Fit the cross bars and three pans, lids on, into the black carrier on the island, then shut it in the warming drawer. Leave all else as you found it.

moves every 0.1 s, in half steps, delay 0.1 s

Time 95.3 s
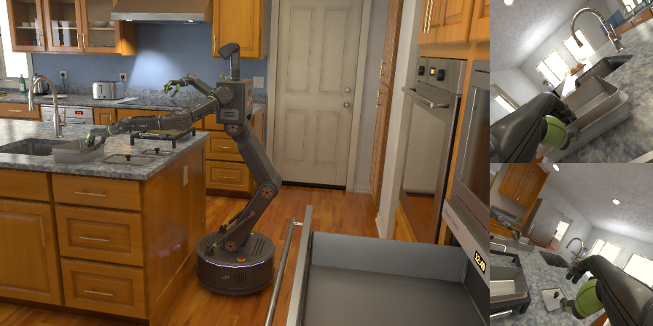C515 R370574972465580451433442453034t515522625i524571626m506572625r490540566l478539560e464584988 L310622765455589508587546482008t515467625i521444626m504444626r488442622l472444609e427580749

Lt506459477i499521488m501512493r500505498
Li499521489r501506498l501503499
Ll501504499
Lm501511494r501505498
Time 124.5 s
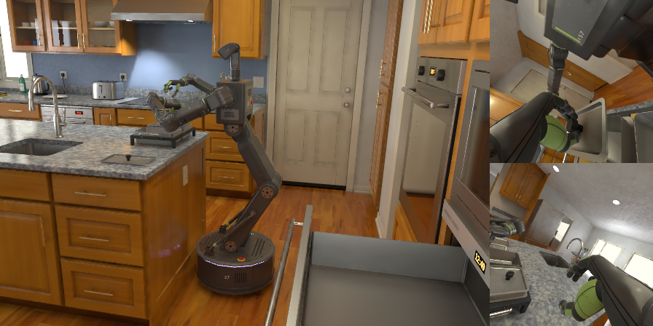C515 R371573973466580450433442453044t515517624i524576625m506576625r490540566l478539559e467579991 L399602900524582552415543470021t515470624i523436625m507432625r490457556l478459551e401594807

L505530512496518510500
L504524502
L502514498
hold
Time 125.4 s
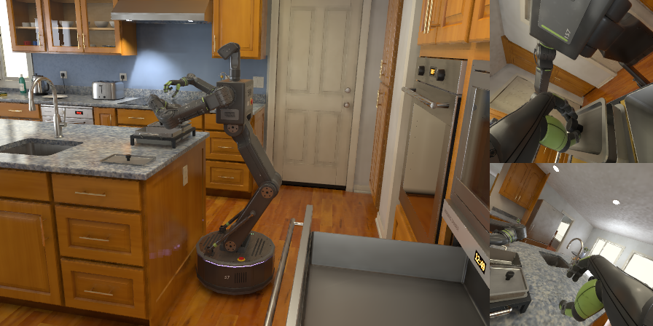C515 R371573973466580450433442453044t515517624i524576625m506576625r490540566l478539559e467579991 L400609903525585546410538479021t515470624i523436625m507432625r490457556l478459551e399592815

L502514498
L502510498
L502506496
L502502496
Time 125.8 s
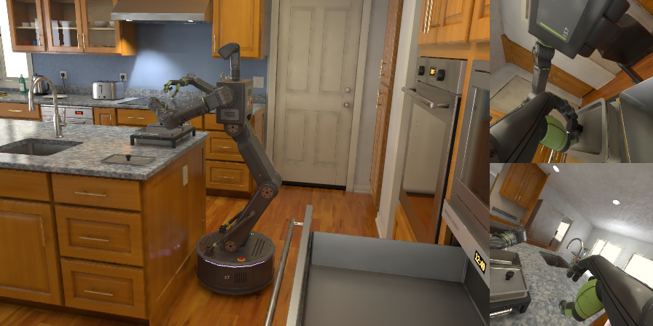C515 R371573973466580450433442453044t515517624i524576625m506576625r490540566l478539559e467579991 L400613903526586544410538479021t515470624i523436625m507432625r490457556l478459551e400593816

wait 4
L500498496
hold
hold
hold
Lt500494498i500502499m500503499
Lt500501500i500501500m500501500
Lt500502500i500498500m500498500
Lt500504500i500496500m500496500
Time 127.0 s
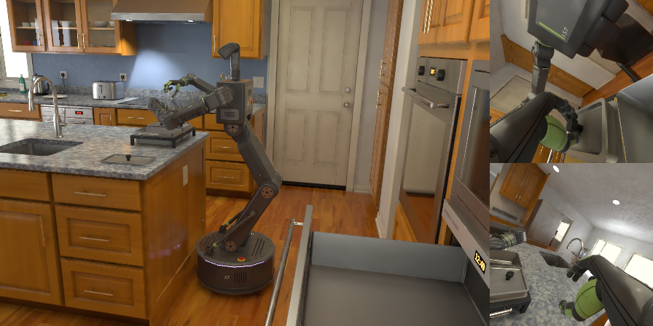C515 R371573973466580450433442453044t515517624i524576625m506576625r490540566l478539559e467579991 L400613902526586545410538479023t514471624i524436625m507431626r490457556l478459551e400593816

Lt501512500i500488500m500489500r500501502l500501501
Lt501514500i500489500r501503503l501503503
Lt501515500m500497500r500502506l501502505
Lt502513500i500498500r500501504
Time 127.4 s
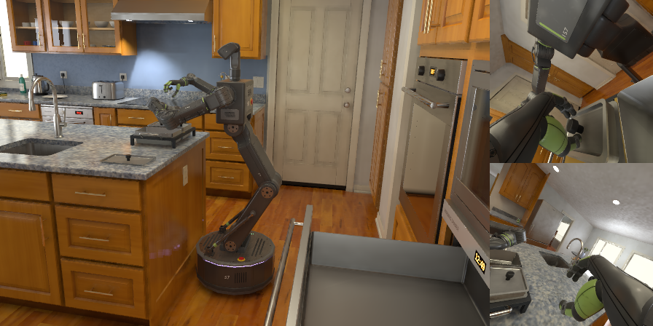C515 R371573973466580450433442453044t515517624i524576625m506576625r490540566l478539559e467579991 L400613902526586545410538479040t514478624i524425625m507421626r490459558l478461553e400593816

Lt502512500r500500503
Lt503510501r500500502l500499503
Lt503510501r500500502
Lt504509501r500500502l500500503
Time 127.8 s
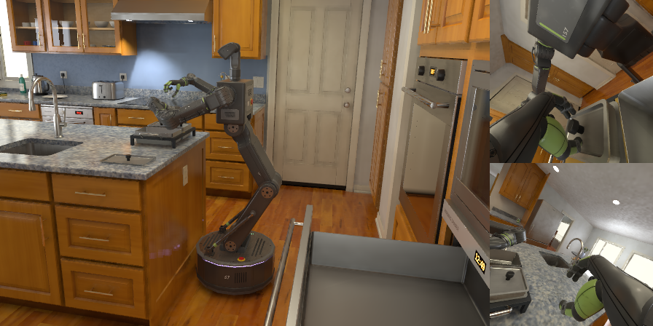C515 R371573973466580450433442453044t515517624i524576625m506576625r490540566l478539559e467579991 L400613902526586545410538479043t514482623i524424625m507424626r490460563l479461557e400593816

L502502496r500500502
Lr500500502
L500496496r500500502
L500482496t504508502
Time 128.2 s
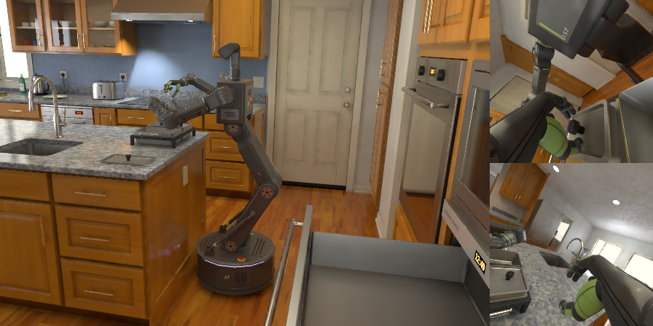C515 R371573973466580450433442453044t515517624i524576625m506576625r490540566l478539559e467579991 L400612902526586545410538479045t514484624i524424625m507424626r490460565l478461559e400593816

L502466496500498500500
L504450496502496500500t500497501
L503438486506486496500t498493500e493486472
L499430472512470493500t497492499e501498436
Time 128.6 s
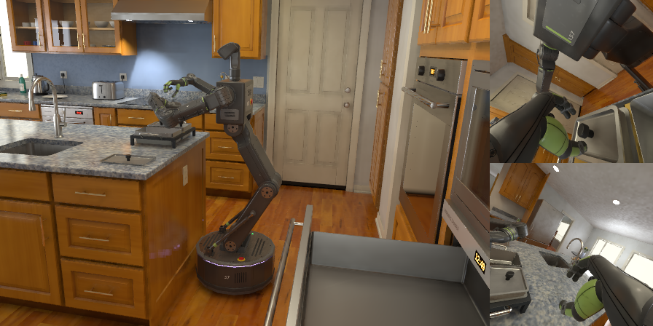C515 R371573973466580450433442453044t515517624i524576625m506576625r490540566l478539559e467579991 L400604902525585546411538477050t517489625i524424625m507424626r490460566l478461559e399590815

L496436448516458491500t498495499
L491456424516456491500
L486476409516456491500
L482490403516456493500
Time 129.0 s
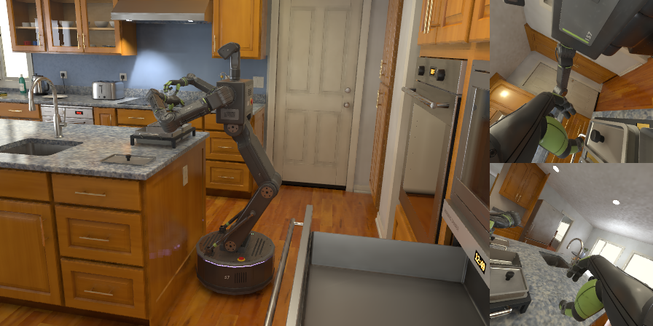C515 R371573973466580450433442453044t515517624i524576625m506576625r490540566l478539559e467579991 L397593890513578561424547456044t515483624i524424625m507424626r490460566l478461559e402593796

L482500399514456493500e571522377
L480506397514456491500e583512379
L478512393514456491500e593504388
L477516387512456493500e602494396
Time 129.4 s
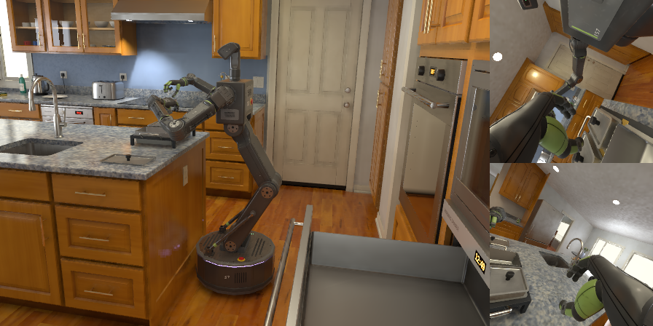C515 R371573973466580450433442453044t515517624i524576625m506576625r490540566l478539559e467579991 L391593868495570571445557439044t515483624i524424625m507424626r490460566l478461559e417597768

L475520385508458494500e602480406
L473522387506458494500e599468420
L473522389504460494500e593460434
L471522389502464494500e580454447
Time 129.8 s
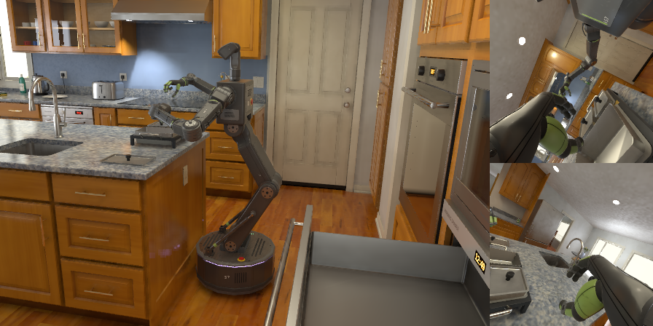C515 R371573973466580450433442453044t515517624i524576625m506576625r490540566l478539559e467579991 L384597843475567570470563429044t515483624i524424625m507424626r490460566l478461559e439593747

L470524391502466494500e574474465
L468522391500468496500e567512487
R502498498 L469522389496470496500e556520496
L467524389492472496500
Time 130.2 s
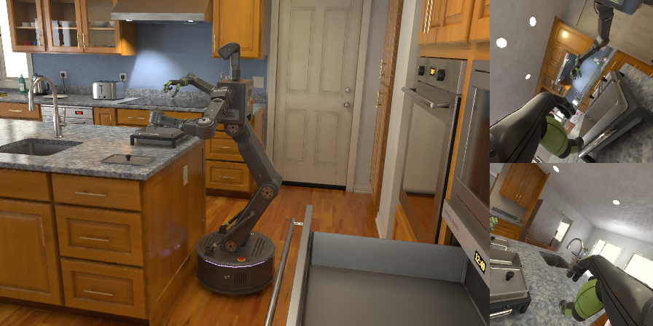C515 R371573973466580450433442453044t515517624i524576625m506576625r490540566l478539559e467579991 L377602819460568562491564424044t515483624i524424625m507424626r490460566l478461559e456588739

L467524389490476494500
L467524389490478494500e516492495
L465522388488480496500e506484492
L465522388484482495500e494478492
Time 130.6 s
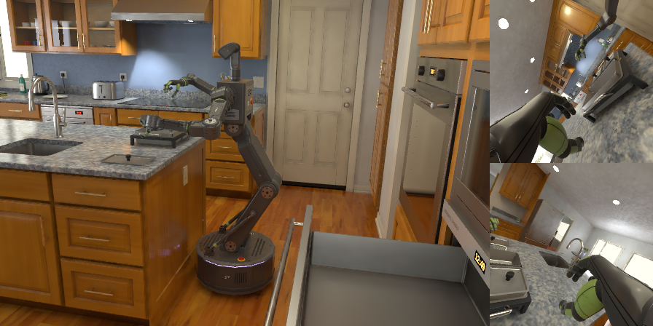C515 R371573972466580450433442453044t515517624i524576625m506576625r490540566l478539559e467579991 L369607794453573549507559419044t515483624i524424625m507424626r490460566l478461559e463589738

L462522390482484495500e484470491
L462520392480486495500
L464526398478488495500
L466536409476490493500
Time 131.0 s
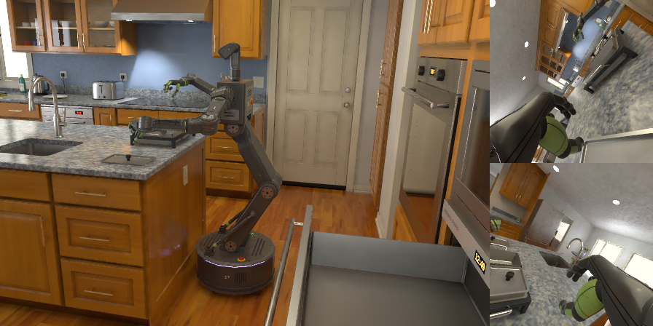C515 R371573972466580450433442453044t515517624i524576625m506576625r490540566l478539559e467579991 L360613770451581533518547414044t515483624i524424625m507424626r490460566l478461559e460583736

L477536435482494495500
L491528470e484498503
L500518494496500500500
L502504502
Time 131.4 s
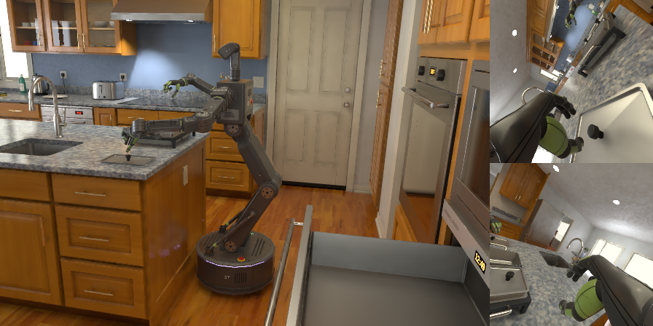C515 R371573972466580450433442453044t515517624i524576625m506576625r490540566l478539559e467579991 L356621758453585524522538410044t515483624i524424625m507424626r490460566l478461559e454580736

hold
hold
hold
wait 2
L504498502
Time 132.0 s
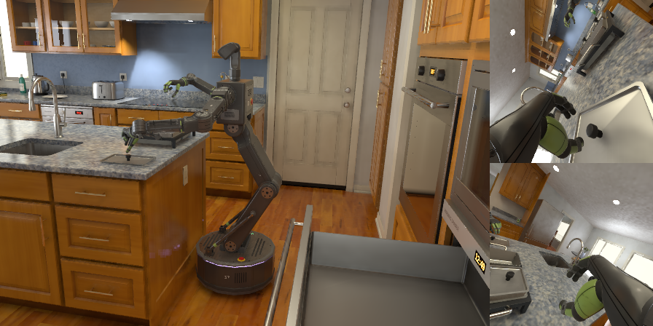C515 R371573972466580450433442453044t515517624i524576625m506576625r490540566l478539559e467579991 L356621758453585523522537410044t515483624i524424625m507424626r490460566l478461559e453580736

hold
hold
hold
L506514504500498500500t500497500i500502500m500503499
L506532506500498498500t501488498i499506499m500507498r500500498l501500499
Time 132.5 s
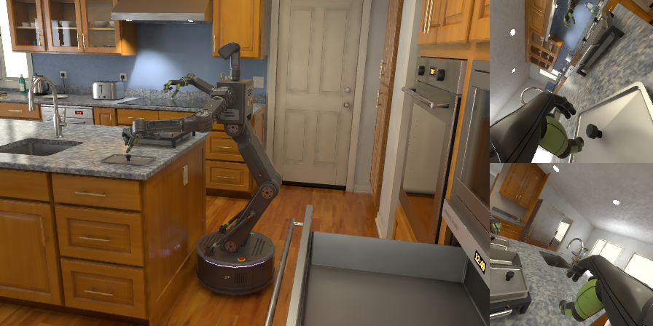C515 R371573972466580450433442453044t515517624i524576625m506576625r490540566l478539559e467579991 L356621758453585523522537410044t515483624i524424625m507424626r490460566l478461559e453580736

L506536506t500495499i500503499m500503499r500501500l501500500
L504532504t501487498i499507499m499507499r500500498l500500498
L504528500t499505501i501498501m500498501r500500501l500500501
L502524500
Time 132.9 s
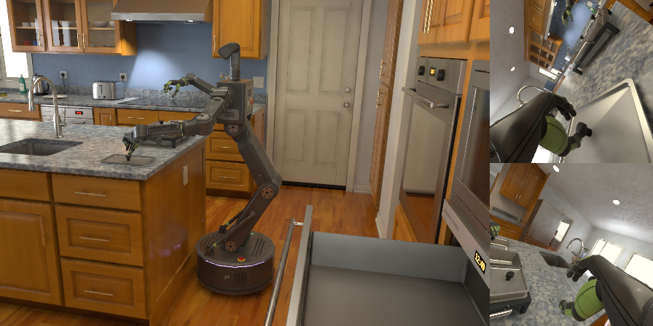C515 R371573972466580450433442453044t515517624i524576625m506576625r490540566l478539559e467579991 L357629759453585523523537410031t516474623i523429625m506429624r490460565l479461559e454584738

L502516500
L502510500500498500500i500499500
L502504500
hold
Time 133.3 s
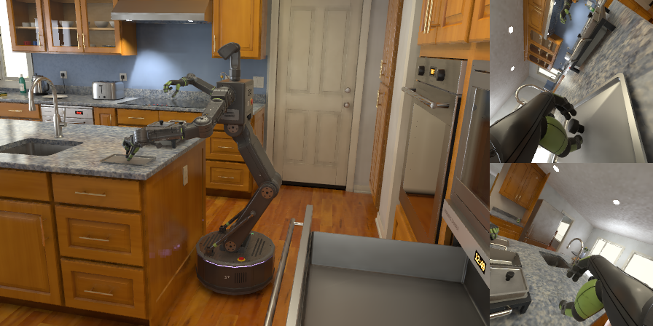C515 R371573972466580450433442453044t515517624i524576625m506576625r490540566l478539559e467579991 L357633759453585523524537410037t515479624i524427626m507427625r490460566l479461560e453587739

Lt501502500
hold
Lt501496501i500505500m500505500
Lt501497501
Lt501496500i500506500m500505500
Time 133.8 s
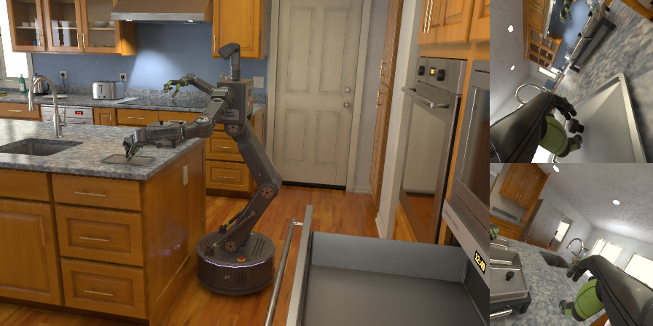C515 R371573972466580450433442453044t515517624i524576625m506576625r490540566l478539559e467579991 L357633759453585522524537410033t514477624i524429626m507429625r490460566l479461560e454587739

Lt501495500i500506500m500501500
Lt501495500i500506500
Li500506500
Lt501500500i500501500
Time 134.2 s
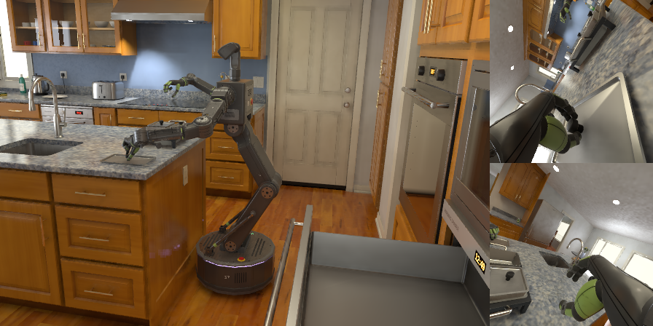C515 R371573972466580450433442453044t515517624i524576625m506576625r490540566l478539559e467579991 L357633759453585522524537410024t514472625i524436626m507430626r490460566l479461560e453587739

Lt501496499i499503499m500504499r500500499l500500499
Lt501491497i499505498m500506498r500500497l500500497
Lt501489497i499506498l501500497
Lt501491498r500500497
Lr500500497l501499498
L502494500l500500498
L502482500i499504499r500500497l500500498
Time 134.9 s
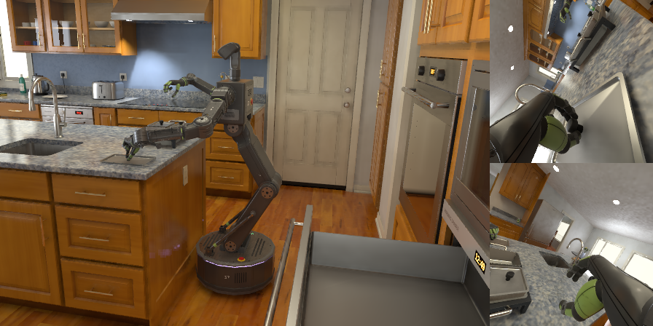C515 R371573972466580450433442453044t515517624i524576625m506576625r490540566l478539559e467579991 L357633759453586522524537410022t515471624i524437625m507432625r490460562l479461556e454587739

L502464502500502498500r500500497l500500498e496476492
L496444510502506488500t501489498i499505499m499505499l500499498e476466495
L489430522505512478500t501490498r500499497l500499498e452474506
L480426537505514472500t501489497l500499498e433502523
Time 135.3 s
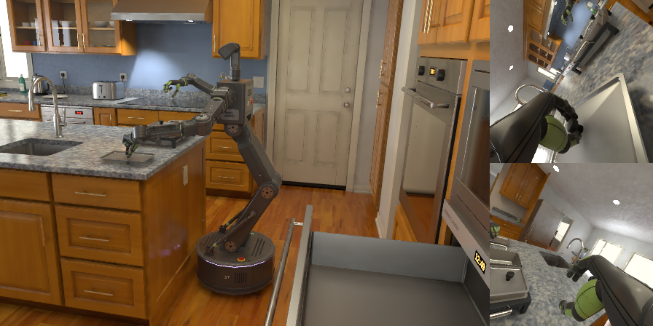C515 R371573972466580450433442453044t515517624i524576625m506576625r490540566l478539559e467579991 L356627760457587524524536410022t515471624i524437625m507432625r490460559l479460554e452583738

L474434555503512470500t501487496i499506498m500506498e420524539
L471442571503512472500r499499499l500499499
L473446579505512474500l500499499
L478450587505510478500r499499499
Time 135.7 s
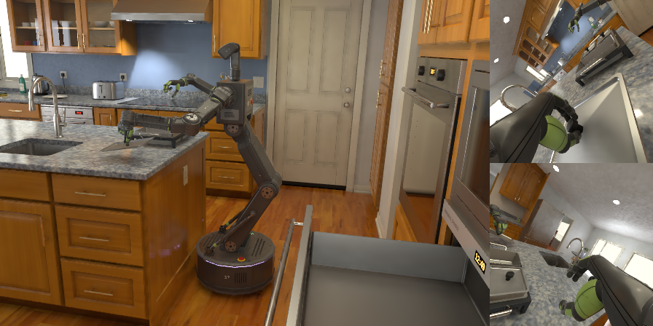C515 R371573972466580450433442453044t515517624i524576625m506576625r490540566l478539559e467579991 L351614771480593530523534409021t515471624i524437625m506432625r490459557l478459552e436585745

L484458591503508482500
L492464594503506486500
L498468596504506488500
L504472596502504492500
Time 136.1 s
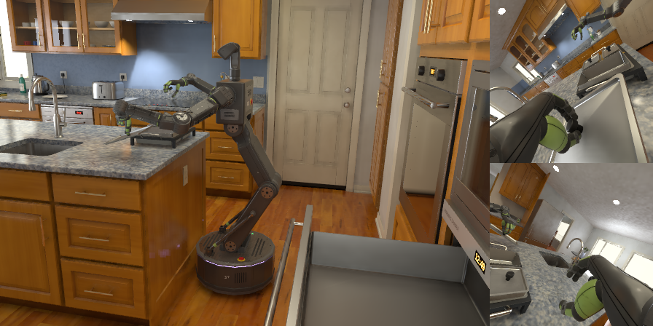C515 R371573972466580450433442453044t515517624i524576625m506576625r490540566l478539559e467579991 L348606791496594533522533408021t515471624i524437625m506432625r490458556l478458551e424585753

L508476596
L516478597
L522482597502498504500e494512512
L528484595502498508500e500510506
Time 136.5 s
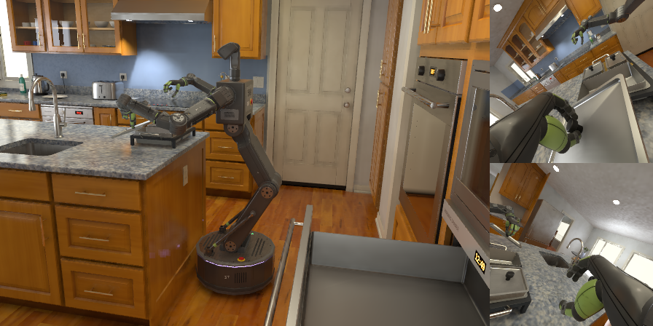C515 R371573972466580450433442453044t515517624i524576625m506576625r490540566l478539559e467579991 L349601813500594533522533408021t515471624i524437625m506432625r490458556l478458551e420588758

L534486593500496510500
L540490592499494514500t500488497r500499500
L544494592497492518500
L548496588497490522500
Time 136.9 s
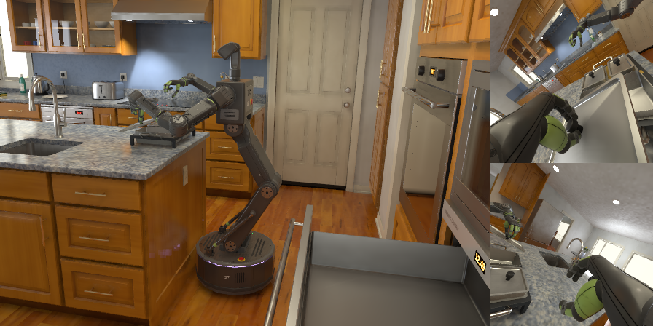C515 R371573973466580450433442453044t515517624i524576625m506576625r490540566l478539559e467579991 L356599834491594533522534409021t515471624i524437625m506432625r490458556l478458551e421590759

L552500586497490526500
L557506582495488530500
L559512576495488532500
L552522560497488530500
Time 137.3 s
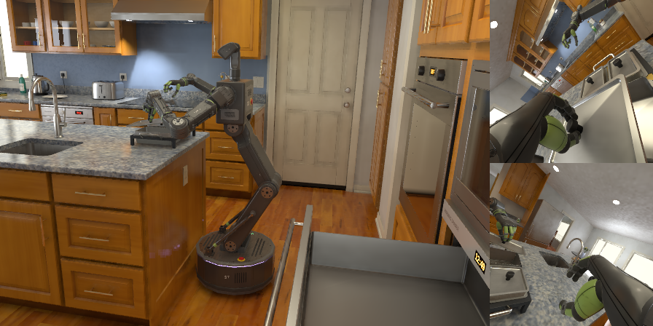C515 R371573973466580450433442453044t515517624i524576625m506576625r490540566l478539559e467579991 L366599853471592528522535409021t514471624i524438625m506432625r490457556l478458551e421594760

L538532542499490526500
L521530521499494516500
L508522504
L502512496
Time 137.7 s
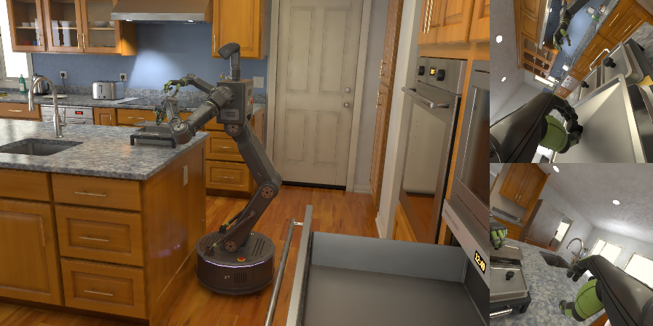C515 R371573973466580450433442453044t515517624i524576625m506576625r490540566l478539559e467579991 L374605863453585524522538410021t514471624i524438625m506432625r490457556l478458551e424601764

hold
hold
hold
hold
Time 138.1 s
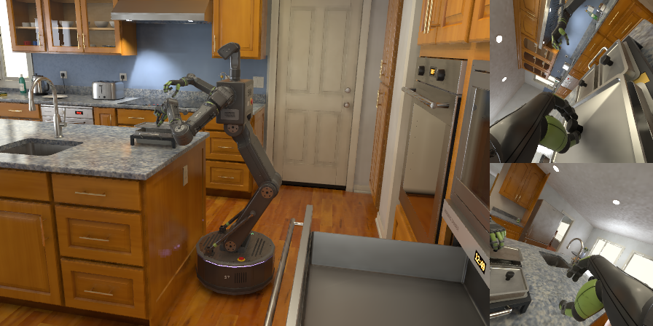C515 R371573973466580450433442453044t515517624i524576625m506576625r490540566l478539559e467579991 L374606863453585524522538410021t514471624i524438625m506432625r490457556l478458551e425602763

hold
L500498496
hold
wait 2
L502504496502500498500
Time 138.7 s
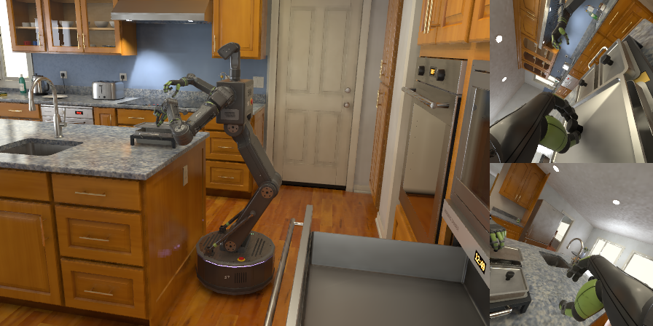C515 R371573973466580450433442453044t515517624i524576625m506576625r490540566l478539559e467579991 L373607863453585524522537410021t514471624i524438625m506432625r490457556l478458551e425602763

L502512496
L502516498502500498500
L504516498502500498500
L502514498
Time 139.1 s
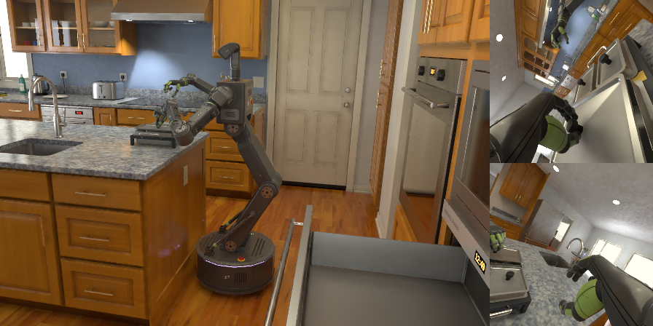C515 R371573973466580450433442453044t515517624i524576625m506576625r490540566l478539559e467579991 L373609862454585525523538410021t514471624i524438625m506432625r490457556l478458551e426603763

L502512498
L502508498
L502506498
hold
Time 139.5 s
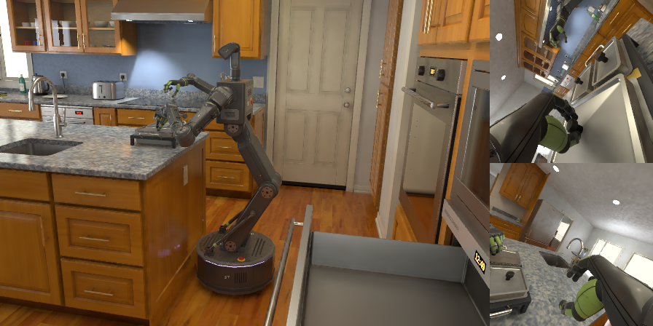C515 R371573973466580450433442453044t515517624i524576625m506576625r490540566l478539559e467579991 L374612862454585525523538411021t514471624i524438625m506432625r490457556l478458551e428604762

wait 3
Lt501490497i499504499m500505498
Lt500497499i500501499m500502499
Lt500501500i500499500m500499500
Lt500503500i500497500m500497500
Lt500505500i500495500m500495500
Lt501512500i500486500m500489500r500500503l501502502
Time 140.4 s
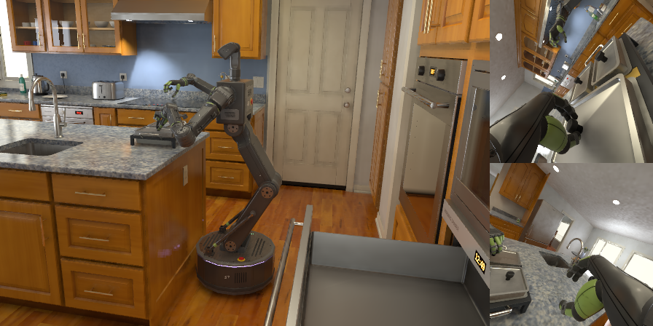C515 R371573973466580450433442453044t515517624i524576625m506576625r490540566l478539559e467579991 L374613862454585525523538411024t514472624i524436625m506431625r490457556l478458551e428604762

Lt501513500i500489500m500493500r500501504l500501503
Lt502514500m500497500r500502507l501502506
Lt503512501r500501504
Lt503511501m500502500r500499503l500501502
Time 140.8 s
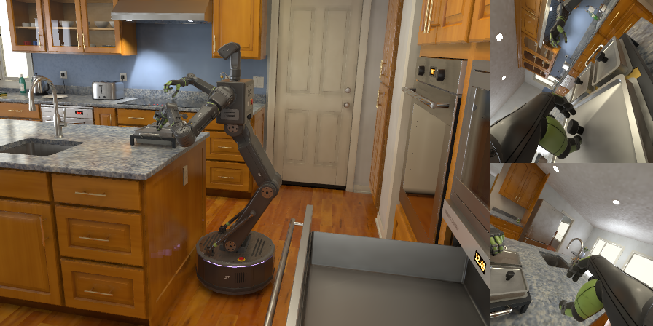C515 R371573973466580450433442453044t515517624i524576625m506576625r490540566l478539559e467579991 L374612863454585525523539411042t513480623i524424625m506422625r490459560l478460554e428604763

Lr500500502l500500502
Lt504509501r500500502
Lt504509501
L500504496r500500502l501500502
L502500496t504509501r500501501
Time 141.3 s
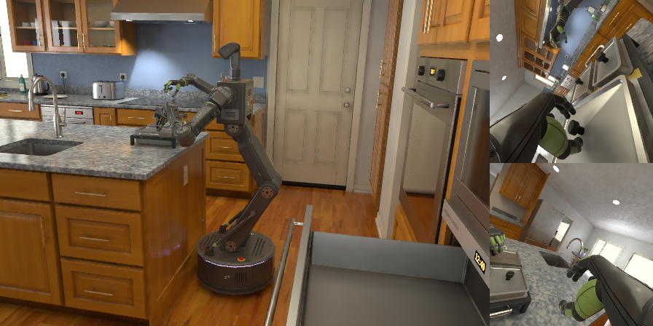C515 R371573973466580450433442453044t515517624i524576625m506576625r490540566l478539559e467579991 L374612863454585525523539411044t514482624i524424625m506424625r490459565l478461558e428604763

L502478496t504509501r500501501
L502454496
L502442496t500499500
L504450498t498493500
